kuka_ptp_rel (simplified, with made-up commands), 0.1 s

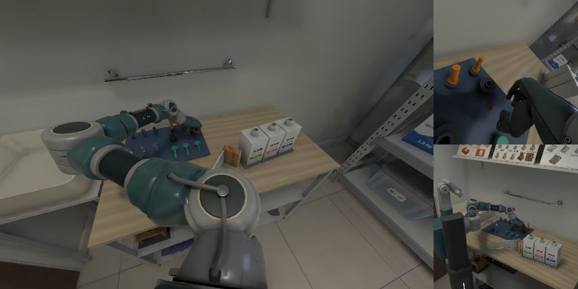R joints 90 15 106 91 -117 -46 47, 248 -656 51, -1 1 -100, -76 -65 0, 14, tips 17 26 107, 17 67 108, 6 43 74, -10 40 66, -21 39 59. Torso joints 602. Base. Head -84 45. Camera 62 -86 566, 7 -70 -71, -99 -10 0

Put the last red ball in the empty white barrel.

PTP_REL {A1 -1.16, A2 -0.08, A3 0.38, A4 -1.29, A5 0.18, A6 -0.36, A7 1.36}
GRIP(14.4)
